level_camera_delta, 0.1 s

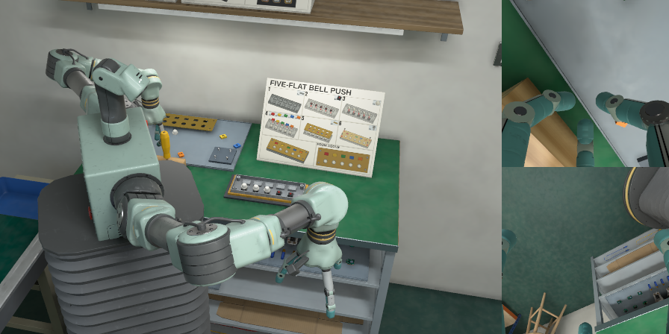R 147 977 872, 0 100 0, -30 0 96, 142, tips 0 -82 147, 71 41 147, -71 41 147. L -346 1175 1731, 0 100 0, 21 0 98, 26, tips 0 21 146, 18 -10 147, -18 -11 147. Base. Camera 1254, 0 60 80, 100 0 0

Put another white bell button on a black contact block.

R500500500 L431500516500500500499t500500500i500500500m500500500 B500500500
